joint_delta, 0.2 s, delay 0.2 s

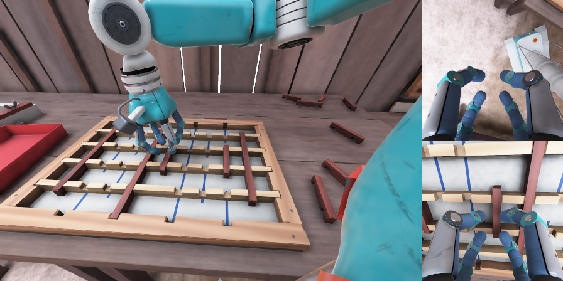R joints 59 40 -66 104 71 -95 74, 401 -169 60, -7 -8 -99, 100 -4 -6, 31, tips 0 -22 123, 22 0 123, 0 22 123, -22 0 123. L joints 81 79 -73 120 -80 85 -7, 389 303 226, -1 0 -100, 41 -91 0, 31, tips 0 22 123, 22 0 123, 0 -22 123, -22 0 123. Torso joints 491. Base. Head -43 38. Camera 140 -59 277, 58 -54 -61, -68 -73 0

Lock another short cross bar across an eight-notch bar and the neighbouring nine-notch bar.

R444645507637506537457501t500499500i500500500m500500500r499500500 L499500500500499499500501t500501499i500500500m500500500r500500500 B500500500
